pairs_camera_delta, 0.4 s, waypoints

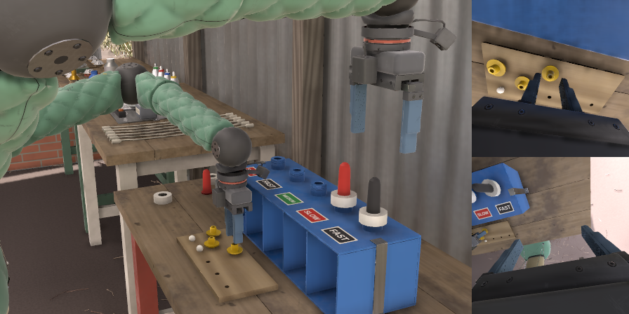R 210 -34 820, 2 96 29, 37 27 -89, 110. L -4 177 1304, 3 96 29, 37 26 -89, 35. Base. Camera 611, -2 -96 -29

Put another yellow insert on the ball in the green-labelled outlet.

R: position x=+0 y=+0 z=+0 | L: position x=+1 y=+24 z=+7 | base forward=+0 left=+0 turn_left=+0.0
